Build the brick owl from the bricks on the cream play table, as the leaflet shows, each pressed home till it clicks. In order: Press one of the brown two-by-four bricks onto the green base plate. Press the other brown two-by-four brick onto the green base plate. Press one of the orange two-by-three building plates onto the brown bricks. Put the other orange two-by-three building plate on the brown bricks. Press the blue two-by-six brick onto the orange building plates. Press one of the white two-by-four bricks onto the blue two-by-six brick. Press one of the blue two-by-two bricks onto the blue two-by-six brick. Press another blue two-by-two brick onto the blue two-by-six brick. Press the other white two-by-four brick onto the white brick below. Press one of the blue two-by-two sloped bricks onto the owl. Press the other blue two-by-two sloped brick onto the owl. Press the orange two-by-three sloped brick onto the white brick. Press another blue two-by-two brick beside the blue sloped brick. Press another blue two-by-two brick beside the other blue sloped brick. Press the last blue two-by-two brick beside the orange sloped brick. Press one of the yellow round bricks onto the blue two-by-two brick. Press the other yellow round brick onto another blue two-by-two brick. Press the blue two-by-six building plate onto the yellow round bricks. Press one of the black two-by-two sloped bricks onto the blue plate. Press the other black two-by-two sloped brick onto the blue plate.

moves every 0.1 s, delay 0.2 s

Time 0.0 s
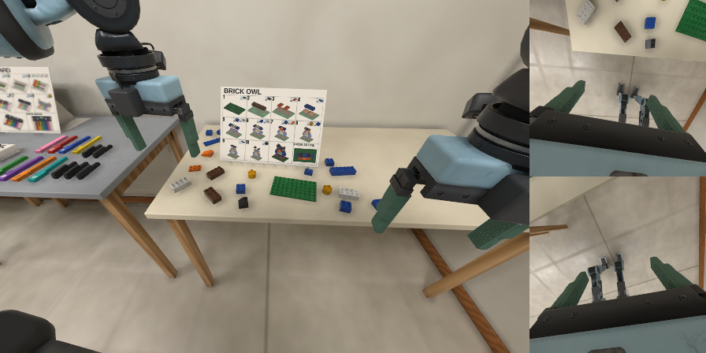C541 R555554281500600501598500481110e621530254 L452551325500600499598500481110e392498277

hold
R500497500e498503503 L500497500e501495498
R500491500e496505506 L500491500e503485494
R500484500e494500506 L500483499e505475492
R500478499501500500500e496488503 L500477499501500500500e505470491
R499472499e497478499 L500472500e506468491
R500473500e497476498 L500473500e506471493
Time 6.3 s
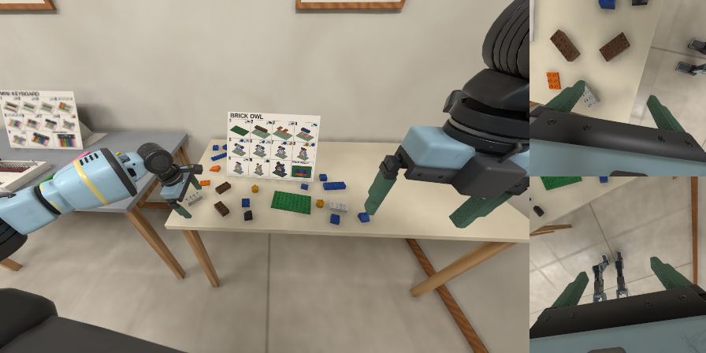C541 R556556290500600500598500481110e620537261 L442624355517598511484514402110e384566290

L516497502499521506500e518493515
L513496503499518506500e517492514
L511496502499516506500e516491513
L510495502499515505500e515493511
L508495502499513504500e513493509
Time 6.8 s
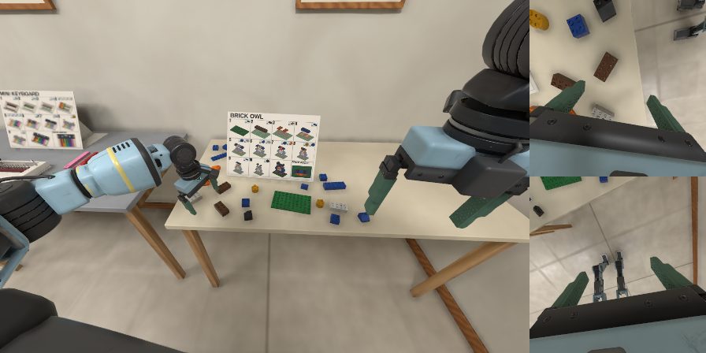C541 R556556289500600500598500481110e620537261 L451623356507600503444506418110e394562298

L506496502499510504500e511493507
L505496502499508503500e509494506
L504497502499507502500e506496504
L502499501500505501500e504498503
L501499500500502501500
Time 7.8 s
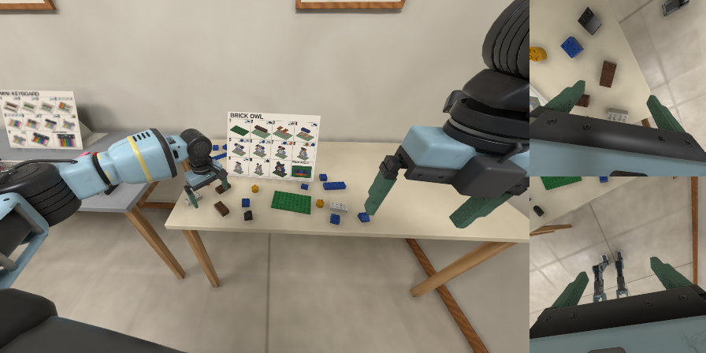C541 R556556290500600500598500481110e620537261 L454621357500600500428500431110e400559302

L509532509500502500460
L510538511501503500500
L508537508
L504529504
L501520501500500500460
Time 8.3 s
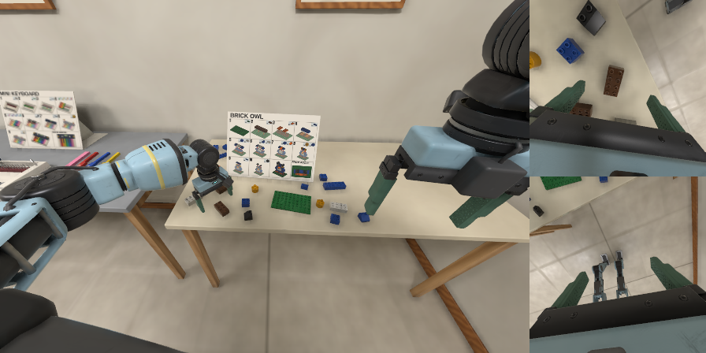C541 R557556290500600500598500481110e620537261 L458635361500600500425500434105e408566304

L500513500500500500467
L500506500
hold
hold
L500500500500500500471
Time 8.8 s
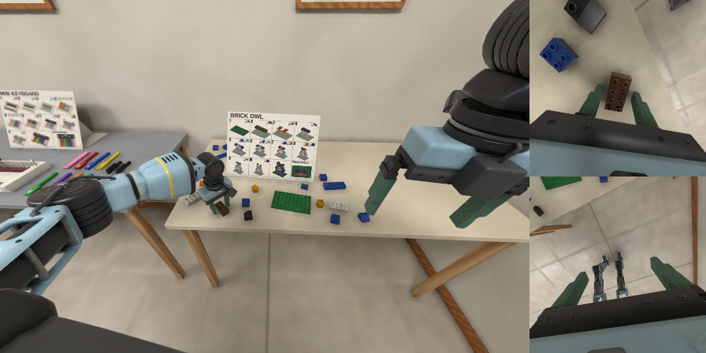C541 R556556290500600500598500481110e620537261 L459643361500600500425500434050e410569304

hold
hold
hold
hold
hold
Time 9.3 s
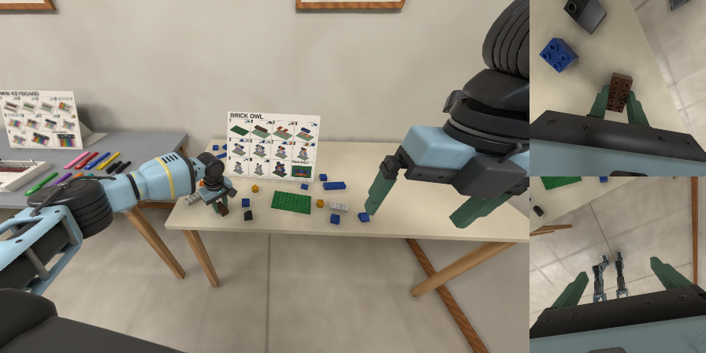C541 R556556290500600500598500481110e620537261 L459643361500600500425500434030e410569304

L500498500
L500490500
L501482499e495489501
L505478494500499500500e494487501
L510479486500496500500
L520488475500491499500
L528499464499486500500
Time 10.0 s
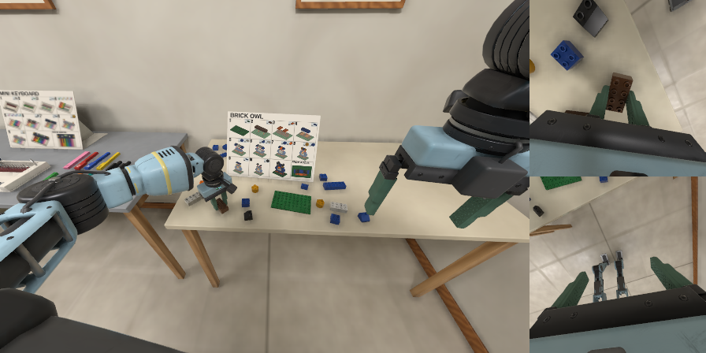C541 R557556290500600500598500481110e620537261 L460635359500600500426500433030e407565304

L531504459499483500500
L533504459499483500500
L532504458499482500500e507506501
L532505459499483500500e510506502
L529503463500486499500
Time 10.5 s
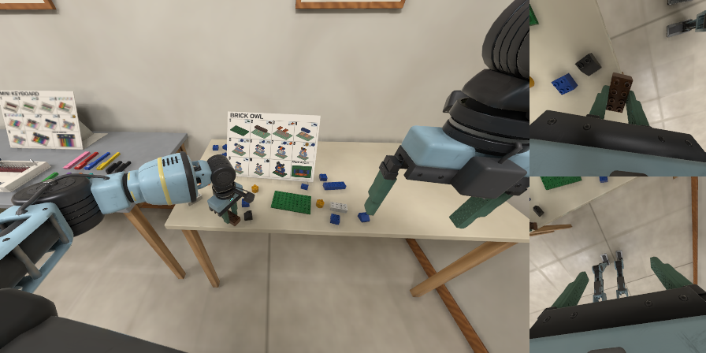C541 R556556290500600500598500481110e620537261 L475635340500600500447500415030e408568304

L526503467500489500500
L518503476499494500500
L511502485499498500500
L505501493
L502500498
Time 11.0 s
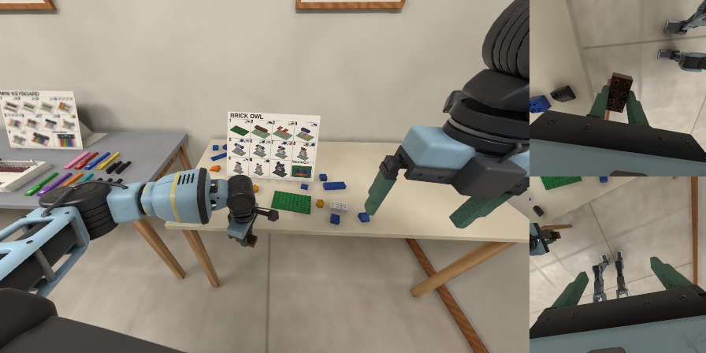C541 R556556290500600500598500481110e620537261 L488636323500600500465500407030e413572305

hold
hold
B501499500
B504496502
B509491504
B514486505
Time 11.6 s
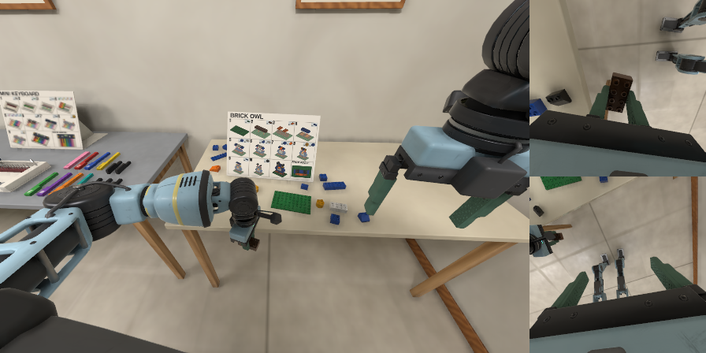C541 R557556290500600501598500481110e620537262 L489636322500600500465500407030e414572305

B518481506
B522477508
B526473510
B530470511
B532468512
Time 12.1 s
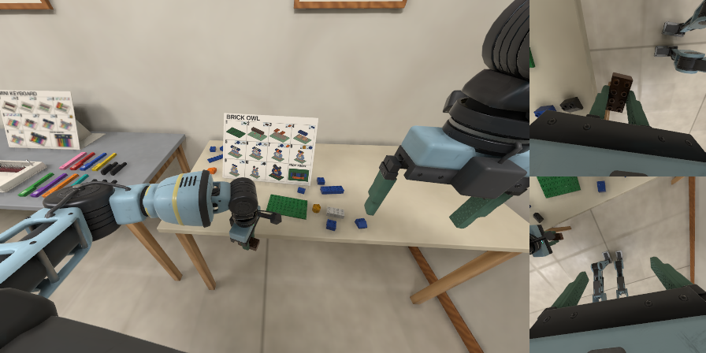C541 R557556290500600501598500481110e622537263 L489636322500600500465500407030e415572306

B534466513
B535464514
B537463514
B537463514
B537463514
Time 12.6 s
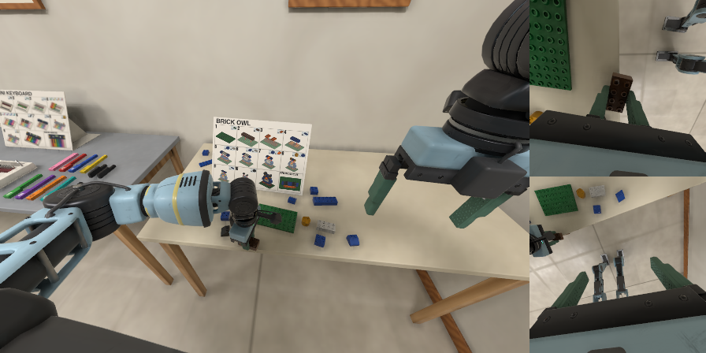C541 R557556290500600501598500481110e622537263 L489636322500600500464500407030e416572306

B535464513
B534466513
B531469512
B529471511
B525474509
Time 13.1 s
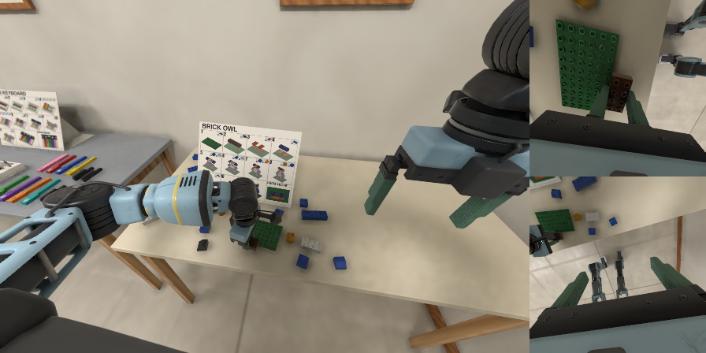C541 R556556290500600500598501481110e621537263 L489636322500600500465500407030e415572305

B522478508
B517482507
B513487505
B508492503
hold
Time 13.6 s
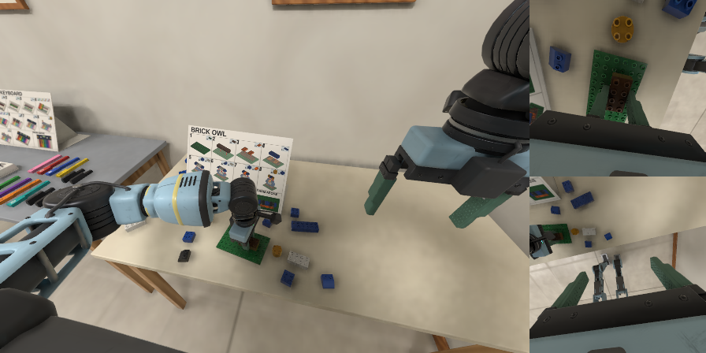C541 R556556290500600500598501481110e620537261 L489636322500600500465500407030e414572305

hold
hold
hold
hold
L501505498500501501500
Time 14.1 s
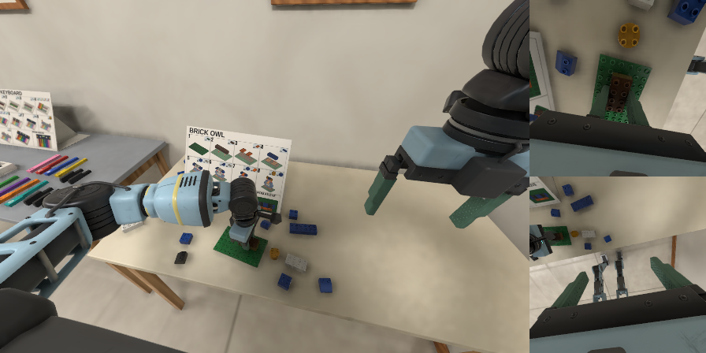C541 R557556290500600500598500481110e620537261 L489636322500600500464500407030e414572305

L501508496501503501500
L501508497
L501505500
L500504500
L500503500
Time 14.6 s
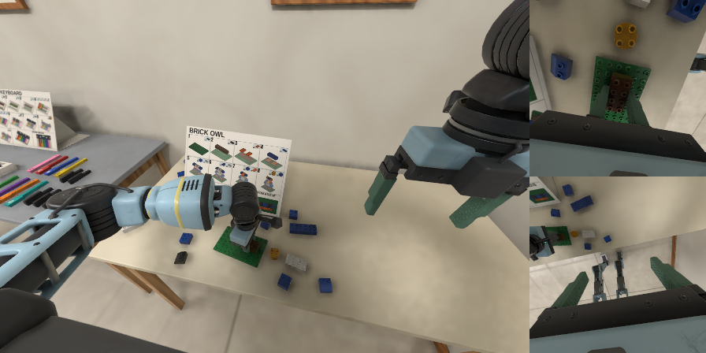C541 R557556290500600500598500481110e620537261 L489639321499600501462500408030e415573304

L500503500
L500503500
hold
L500502500
hold
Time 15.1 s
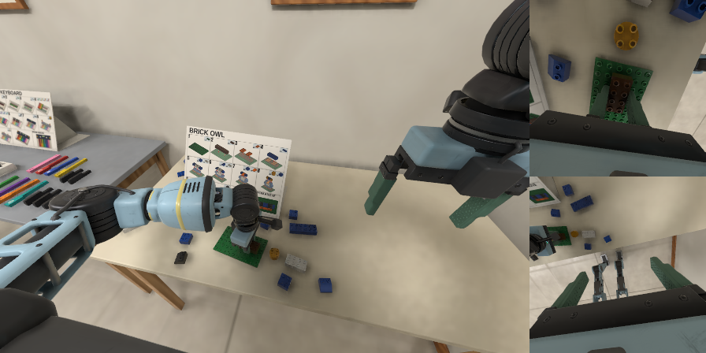C541 R556556290500600500598500481110e620537261 L489640321499600501462500407030e415574304

hold
L500499500
L500497500
L500496500
L499498499
L499501499
L500503500
L500505501
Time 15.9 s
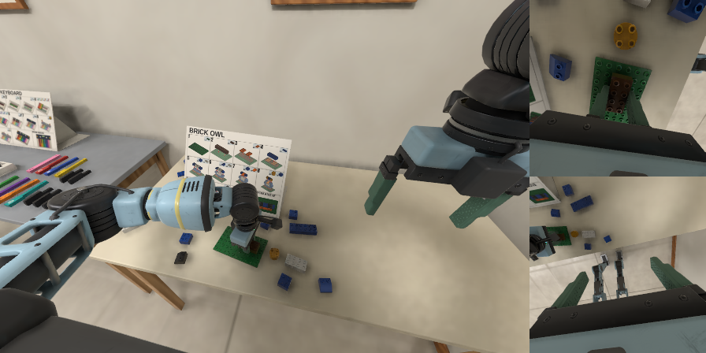C541 R557556290500600500598500481110e620537261 L489640320499600501462500407030e414573304

L500505500
hold
L500503500
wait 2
L500503500500500500515
L500503500500500500510
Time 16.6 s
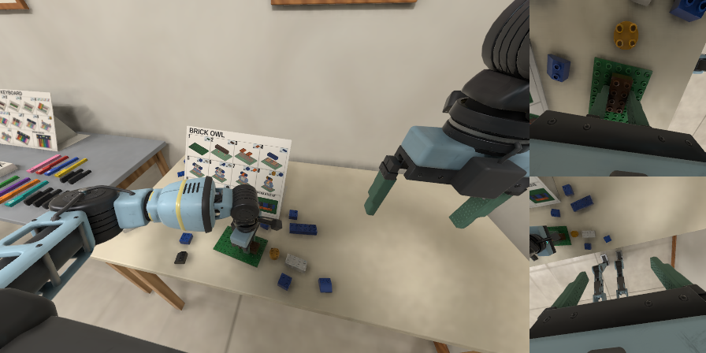C541 R557556290500600500598500481110e620537261 L489641321499600501462501407032e415574304

hold
hold
hold
hold
L500493500
L500481500
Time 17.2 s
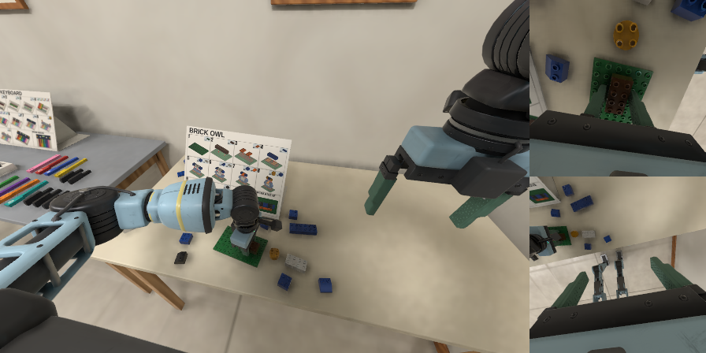C541 R557556290500600500598500481110e620537261 L489641321499600501462500407040e415574304

L500479500500500500468
L500489499
hold
hold
hold
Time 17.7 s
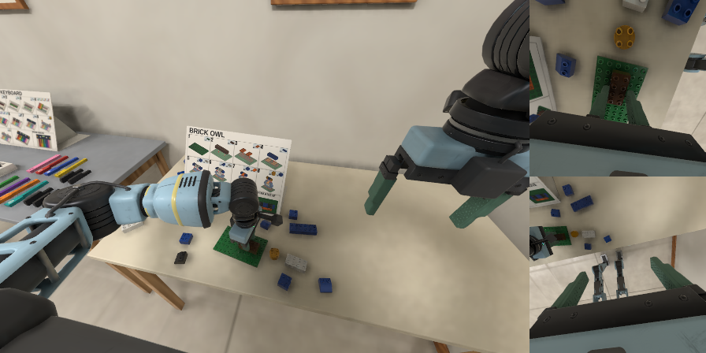C541 R556556290500600500598500481110e620537261 L489635320499600501462500407016e414572305

hold
L500502501
L499506501
L499509500
L499509500
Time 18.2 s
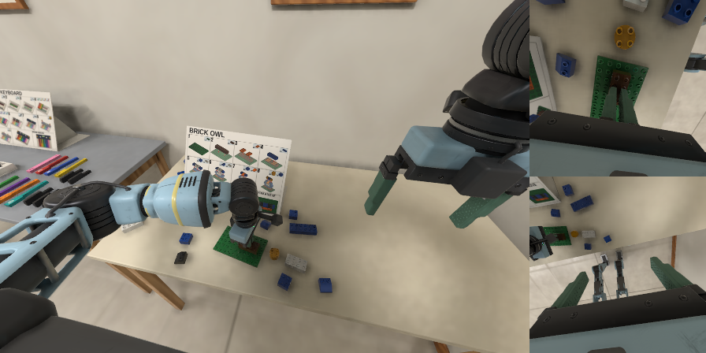C541 R556556290500600500598500481110e620537261 L489636321499600501462500408007e414572305

L499512500
L499515500
L499516500
hold
L499511500
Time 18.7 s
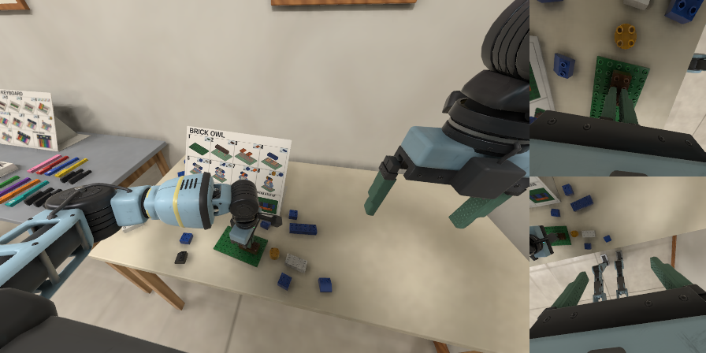C541 R557556290500600501598500481110e620537262 L489637321500600501462501408007e414573305

L499505500
L499502500
hold
hold
hold
hold
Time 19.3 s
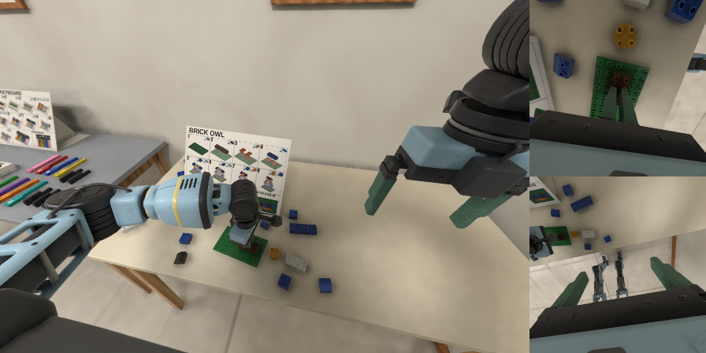C541 R557556290500600500598500481110e620537261 L489637321500600501462500408007e414573304

L499493500
L496485501
L487482506500498500500e489487500
L476486510500494500540e480487497
L460492517500487500540
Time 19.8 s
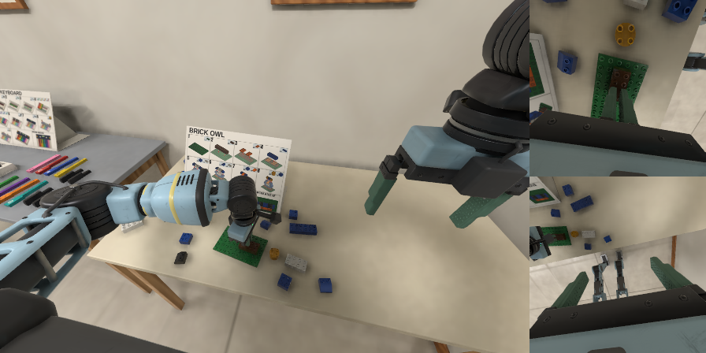C541 R556556290500600500598500481110e620537261 L487632322499600501463500407007e412570304

L449498521499480500540
L443502524499475500540
L442503525500473500540
L441503525500473500531e467493480
L441503525500474499500e471492481
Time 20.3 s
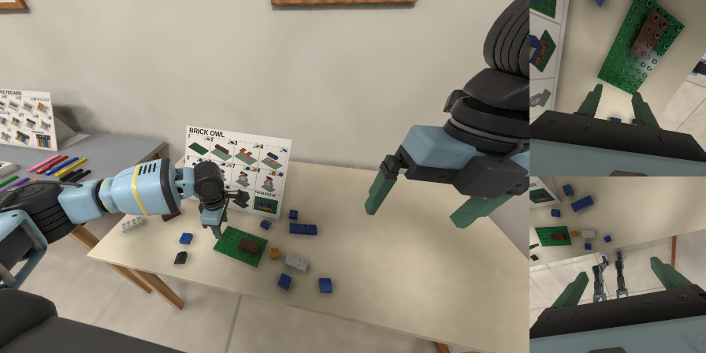C541 R556556289500600501598501481110e620537261 L457631335499600500505500400074e393567297

L442504525500474499500e476494483
L443504524500474500500e481496485
L443503524500474500500e485497487
L445503524501476500500e489497490
L452504520501482500500
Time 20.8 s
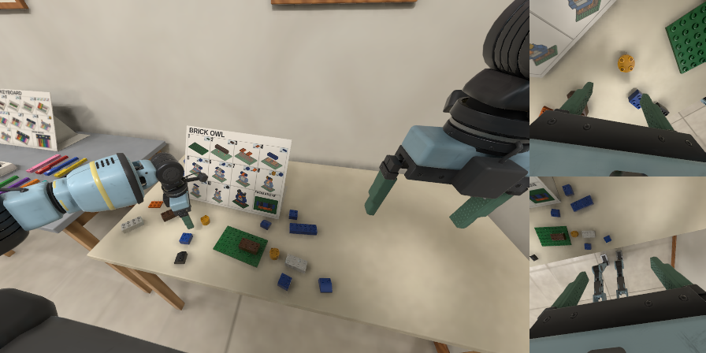C541 R556556290500600501598501481110e620537261 L429632347500600499547499412084e381564288

L461503516500490500500
L473502511500496501500
L485500507
L494500503
L498500501500500500500
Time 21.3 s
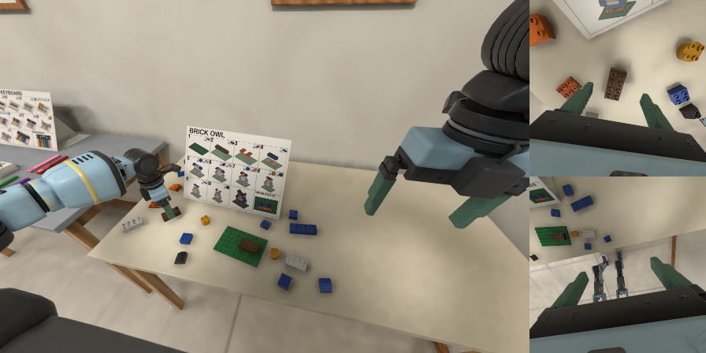C541 R557556290500600500598500481110e620537261 L411634355500600500562500422084e379563286

hold
hold
L501507500500501500466
L502514501500502500500
L502518501500502500500
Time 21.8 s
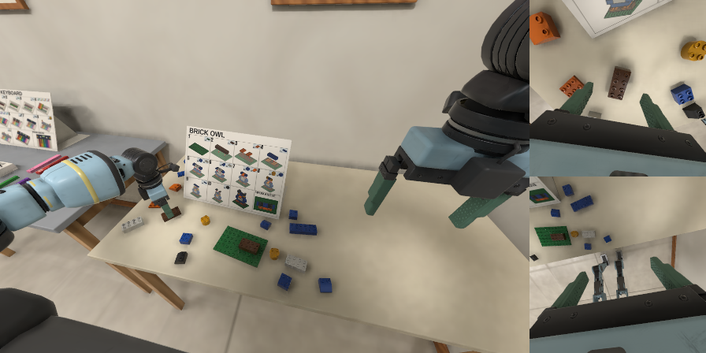C541 R557556290500600500598500481110e620537261 L411635355500600500562500421081e379564286

L501518500500502500500
L500514500
L500509500501500500471
L500504500501500500500
hold
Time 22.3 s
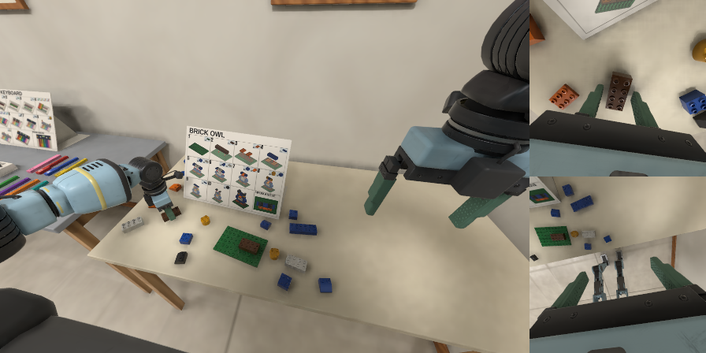C541 R557556290500600500598500481110e620537261 L411643355500600500560500420035e381567287

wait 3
L500499500
L500492500
L501482500
L508476497500502500500
L517476492499505500500e497489500
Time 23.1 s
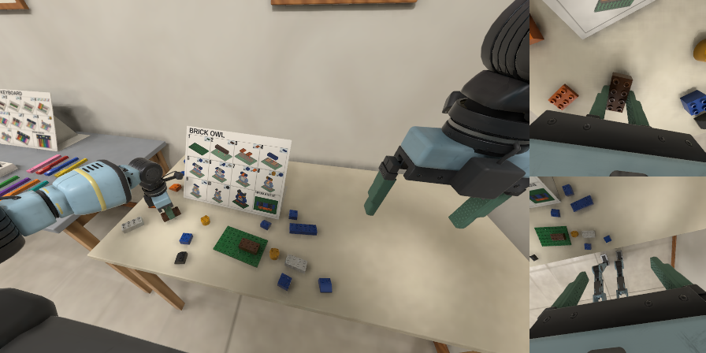C541 R557556290500600500598500481110e620537261 L411641355500600500560500420030e380566286

L533484485499514500500e500492503
L547491480500523500500
L556496476500529500500
L558495475500531500500
L559496474499532500500
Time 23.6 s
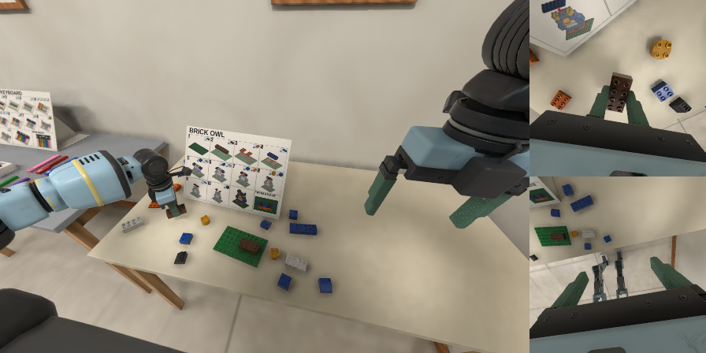C541 R557556289500600500598500481110e620537261 L427631348500600500538500407030e381563288

L559496474500532500500e522502517
L558496474500531500500e525501519
L556497475500529500500e528503519
L548503479499522500500e528506516
L539506484500515500500
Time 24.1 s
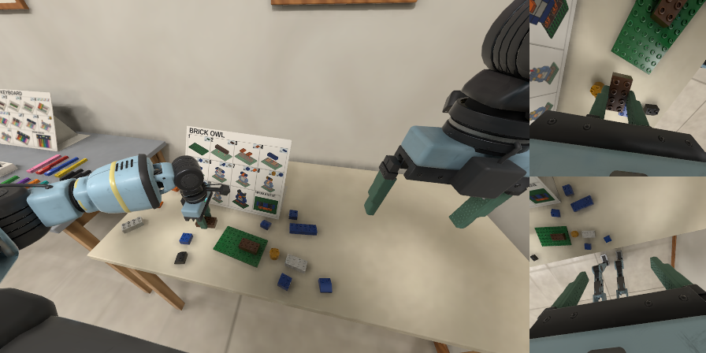C541 R556556289500600500598500481110e620537261 L459629334500600500480500402030e393565297

L524509489500507500500
L513509494
L505506498
hold
hold
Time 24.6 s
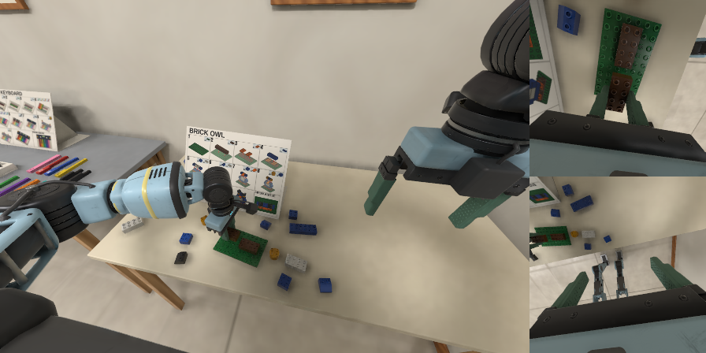C541 R557556290500600500598500481110e620537261 L474633327500600500462500408030e401569301

hold
L501508500
L501516500
L501516499
L501511499500500499500
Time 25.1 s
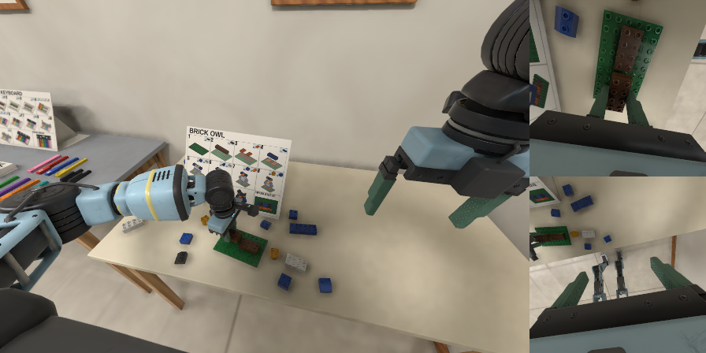C541 R557556290500600500598500481110e620537261 L474637327500600500462500408030e402570301

L501507500
L500505500
L500504500
L500504500
hold
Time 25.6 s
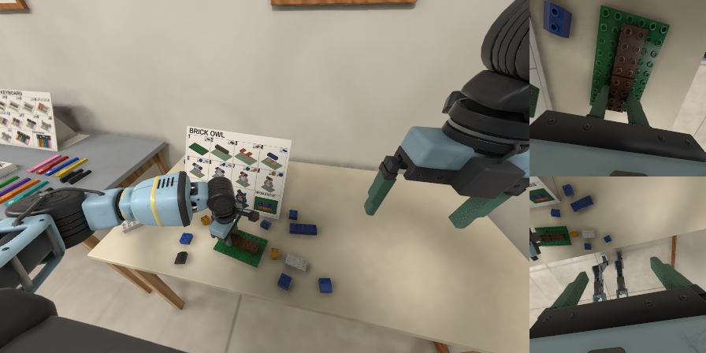C541 R557556290500600500598500481110e620537261 L474640327501600500462500408030e402572300

hold
L500506500
L500509500
L500511500
L500513500
L500514500
L500511500
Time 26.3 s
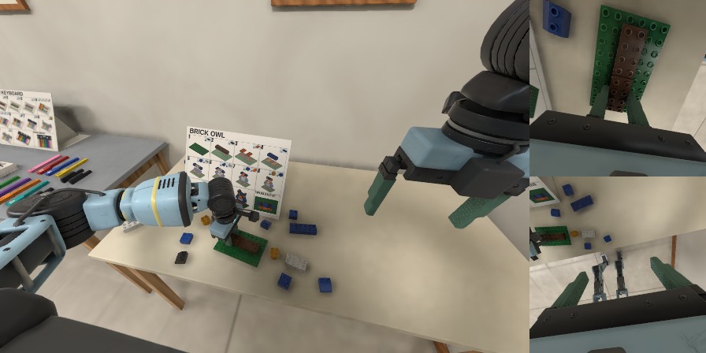C541 R557556290500600501598500481110e620537262 L474641327501600500462500408030e403573300

L500506500
L500501500
hold
L500500500
hold
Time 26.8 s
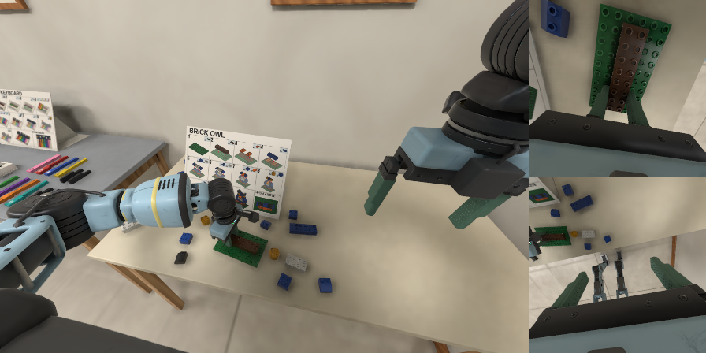C541 R557556290500600500598500481110e620537261 L474641327501600500462500408030e402573300

hold
L500500500500500500520
hold
hold
hold
hold
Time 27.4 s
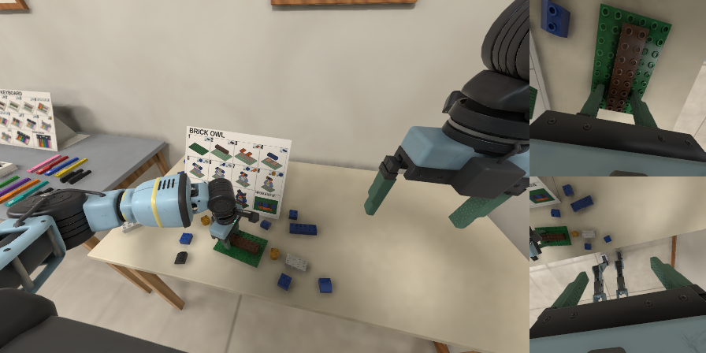C541 R557556290500600500598500481110e620537261 L474641327501600500462500408050e402573300

hold
L500499500
L500491500
L500481500
L496473502500499500500
L490471504500496500534
L476480511500488500500e483487495
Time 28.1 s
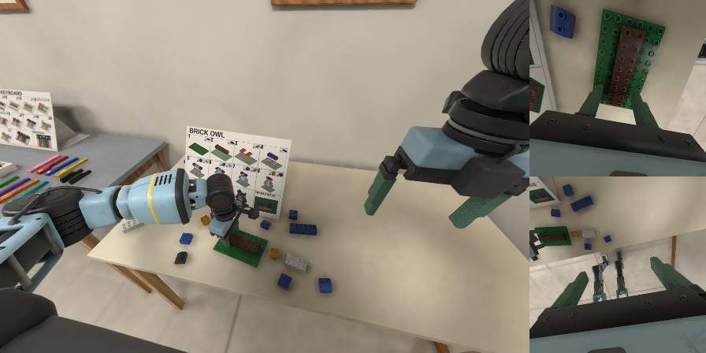C541 R557556290500600500598500481110e620537261 L474634327501600500462500407050e401570300

L462494518499479500500e477490490
L451501524499468500500e473494485
L444503527500459500500e473496483
L442504528500455500500e475497482
L441504528500454500500e479497484
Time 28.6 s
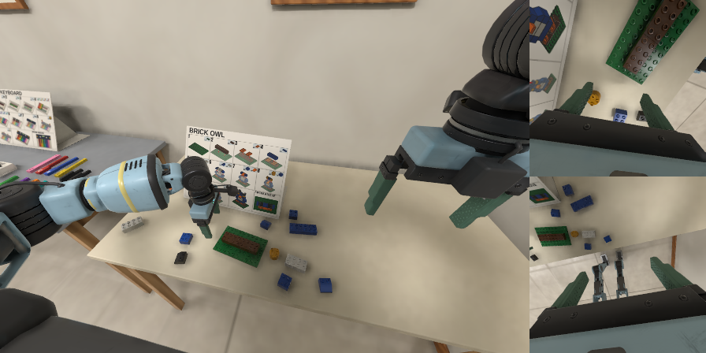C541 R557556290500600500598500481110e620537261 L453629337501600500508500400084e389565294

L441504528500455500500e484497487
L441505528500455500500e488498490
L441504528500455500500
L442504527500455500500
L442503527500456500500
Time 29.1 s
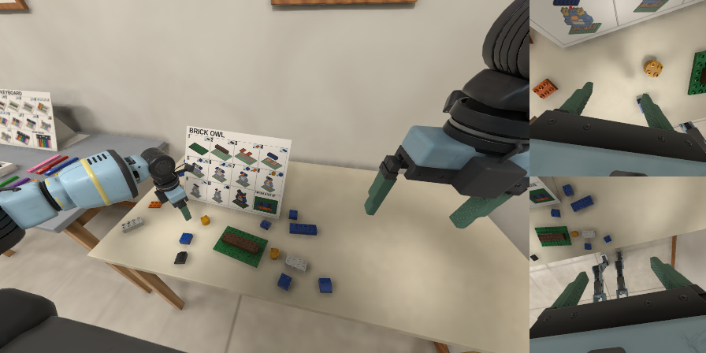C541 R556556290500600500598500481110e620537261 L421632353500600500581499441084e381564288

L444503527500459500500
L451503524500470500500
L461503519500483501500
L473502513501493501500
L484501509
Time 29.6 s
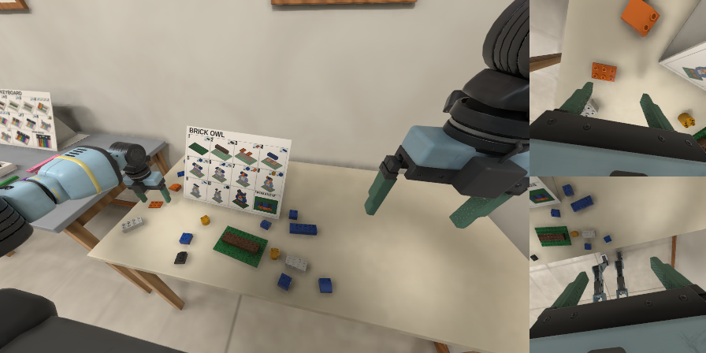C541 R557556290500600500598500481110e620537261 L394634366501600499600499501084e384565290

L493500505
hold
hold
L500500500500500500500
hold
L501501500500500500482
